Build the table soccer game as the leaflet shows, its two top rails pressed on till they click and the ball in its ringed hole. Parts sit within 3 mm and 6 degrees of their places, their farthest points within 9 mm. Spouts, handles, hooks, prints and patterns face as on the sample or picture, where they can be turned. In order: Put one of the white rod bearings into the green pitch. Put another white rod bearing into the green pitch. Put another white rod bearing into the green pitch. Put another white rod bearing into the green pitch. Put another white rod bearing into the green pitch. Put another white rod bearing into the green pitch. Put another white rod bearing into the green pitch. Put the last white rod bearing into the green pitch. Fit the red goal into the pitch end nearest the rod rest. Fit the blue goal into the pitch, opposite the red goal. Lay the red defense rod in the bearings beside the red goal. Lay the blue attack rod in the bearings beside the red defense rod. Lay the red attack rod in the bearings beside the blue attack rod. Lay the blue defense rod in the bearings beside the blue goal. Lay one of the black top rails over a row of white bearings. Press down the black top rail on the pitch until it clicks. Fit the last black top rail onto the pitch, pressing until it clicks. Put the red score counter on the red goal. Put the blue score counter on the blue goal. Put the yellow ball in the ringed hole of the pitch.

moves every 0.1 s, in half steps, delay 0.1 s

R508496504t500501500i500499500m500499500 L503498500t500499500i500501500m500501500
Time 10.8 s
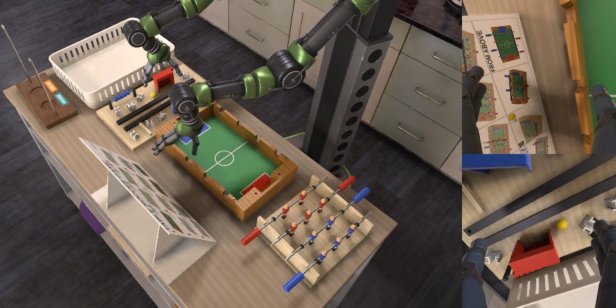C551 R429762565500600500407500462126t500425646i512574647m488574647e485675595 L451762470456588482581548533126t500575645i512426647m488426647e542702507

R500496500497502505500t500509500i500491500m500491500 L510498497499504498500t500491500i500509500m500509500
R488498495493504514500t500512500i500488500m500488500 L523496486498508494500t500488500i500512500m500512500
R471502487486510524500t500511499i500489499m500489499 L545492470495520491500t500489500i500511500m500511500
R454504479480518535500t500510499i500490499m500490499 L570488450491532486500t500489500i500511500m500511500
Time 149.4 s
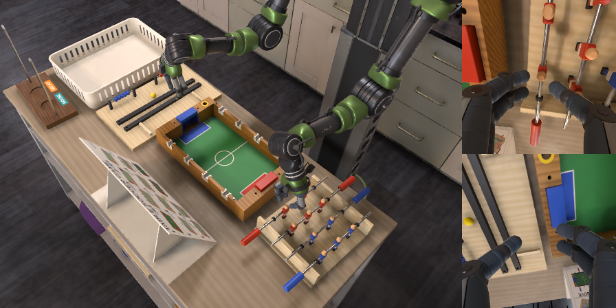C551 R445746530502600498560497420043t500470645i512530646m488529647e527705563 L544764423493600507565510424023t500521645i512480647m488480647e607706483

hold
hold
hold
hold
L503506501
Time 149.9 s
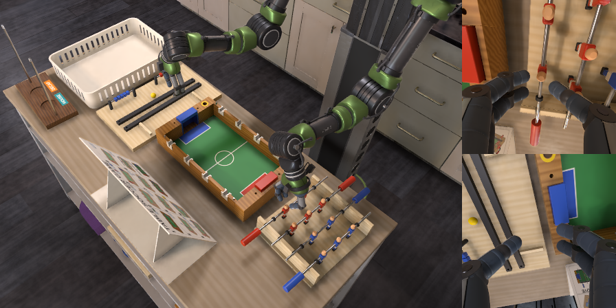C551 R445745531502600498559497419043t500470645i512530646m488529647e527705563 L544764423493600507565510424023t500521645i512480647m488480647e607706483

L503514501
L503526501
L503536501
L503544501
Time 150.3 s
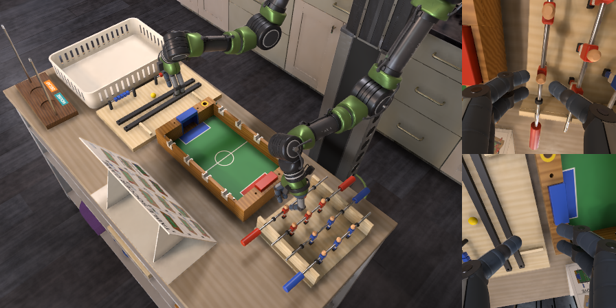C551 R445745531502600498559497419043t500470645i512530646m488529647e527705563 L544768423493600507565510424023t500521645i512480647m488480647e607706483

L503546501
L503540501
L503530501500500500500
hold
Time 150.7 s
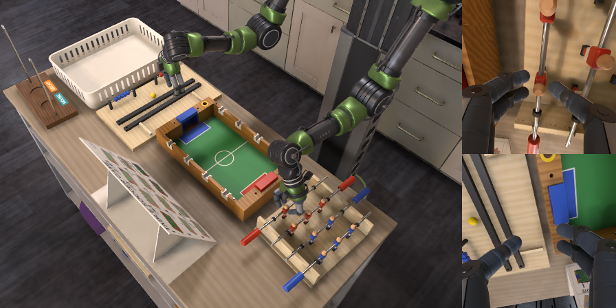C551 R445745531502600498559497419043t500470645i512530646m488529647e527705563 L544775423494600508565510425023t500521645i512480647m488480647e606706483

L503508501
hold
hold
hold
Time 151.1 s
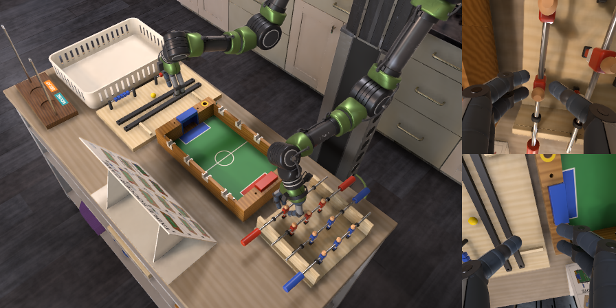C551 R445745531502600498559497419043t500470645i512530646m488529647e527705563 L544776423494600507565510424023t500521645i512480647m488480647e606706483

Lt500496500i500504500m500504500
Li500505500m500505500
Lt500496500i500505500m500505500
Lt500496500i500505500m500505500
Lt500496500i500505500m500505500
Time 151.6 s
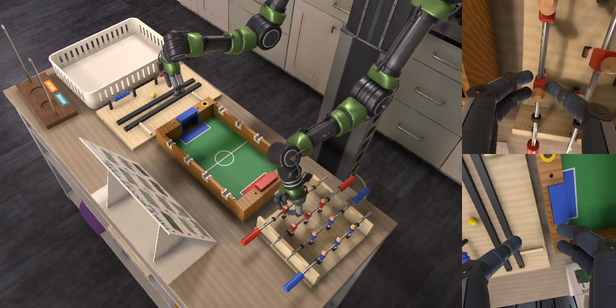C551 R445745531502600498559497419043t500470645i512530646m488529647e527705563 L544776423494600507565510424014t500516645i512486647m488485647e606706483

Lt500495500i500506500m500506500
Lt500496498i500504498m500504498
Lt500486494i500511495m500511495
Lt500477488i500517491m500518491
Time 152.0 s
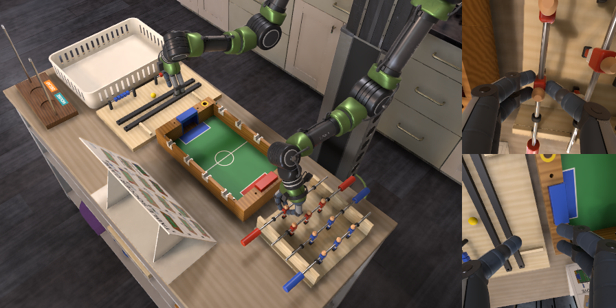C551 R445745531502600498559497419043t500470645i512530646m488529647e527705563 L544776423494600508565510424010t500515645i512488647m488488647e606706483

Lt500475487i500519491m500519491
L502496499t500475487i500520491m500520491
L502486499t500476487
L502472499
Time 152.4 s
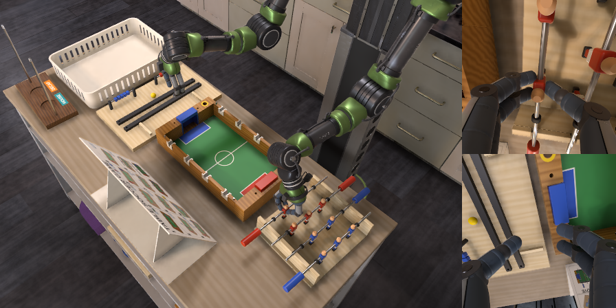C551 R445745531502600498559497419043t500470645i512530646m488529647e527705563 L544776423494600508565510424008t500513644i512488646m488488646e606706483

L498450501499496503500
L494430500497492503500
L480414496493478511500
L464406493487464517500
